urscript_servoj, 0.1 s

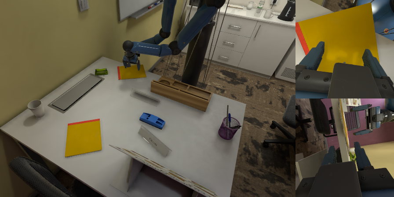R joints 48 -5 67 84 -101 151, 386 -233 317, 58 81 0, 0 0 100, 45. L joints -26 27 73 19 -106 -106, 491 -63 370, -24 -23 -94, -69 73 0, 94. Torso joints 635. Base. Camera 1038 981 1144, -41 -61 -68, -85 53 3
servoj([0.8449, -0.0895, 1.1663, 1.4618, -1.7695, 2.6355]) # right
rq_move(132) # right
servoj([-0.4533, 0.4736, 1.2781, 0.3353, -1.8586, -1.8502]) # left
rq_move(0) # left
set_torso([0.635])
set_base([0.000, 0.000, 0.0000])

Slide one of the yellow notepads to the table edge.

servoj([0.8450, -0.0888, 1.1649, 1.4612, -1.7693, 2.6350]) # right
servoj([-0.4411, 0.4666, 1.2011, 0.3439, -1.7706, -1.8372]) # left
